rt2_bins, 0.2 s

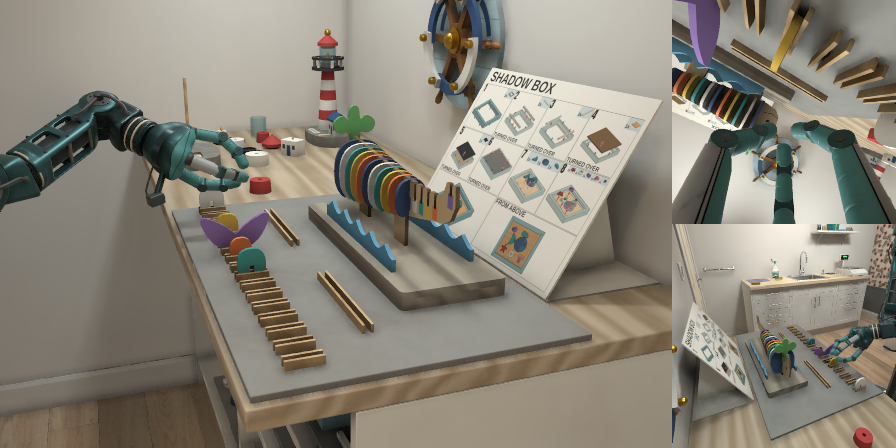R 277 479 106, 62 66 -43, -73 68 0, 20, tips 0 -19 153, 16 9 152, -16 9 152. Base. Camera 970 -478 406, -44 84 -32, 89 47 0

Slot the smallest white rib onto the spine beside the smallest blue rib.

0 93 136 123 129 127 126 220 128 128 128 128 128 128 128 128 128 128 128 128
